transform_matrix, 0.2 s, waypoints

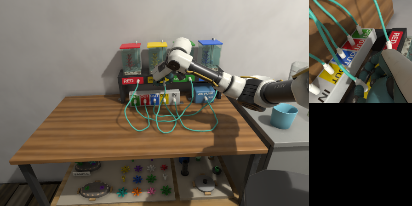R 508 -575 112, -1 -61 -79, 93 28 -22, 1, tips 18 35 106, 19 57 108, 7 45 63, -11 44 55, -22 42 50. Base. Camera 262 221 466, 31 -82 -48, -94 -34 -4
matrix: -0.358 0.934 -0.006 0.508 0.738 0.279 -0.614 -0.575 -0.572 -0.224 -0.789 0.112; gripper: 0.001; thumb: 0.018 0.035 0.106; index: 0.019 0.057 0.108; middle: 0.007 0.045 0.063; ring: -0.011 0.044 0.055; little: -0.022 0.042 0.050
base: 0.000 0.000 0.000

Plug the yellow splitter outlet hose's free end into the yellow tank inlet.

matrix: -0.424 0.906 0.009 0.508 0.712 0.339 -0.615 -0.579 -0.560 -0.254 -0.789 0.112; thumb: 0.019 0.043 0.103; index: 0.020 0.048 0.102
base: 0.001 0.000 0.000
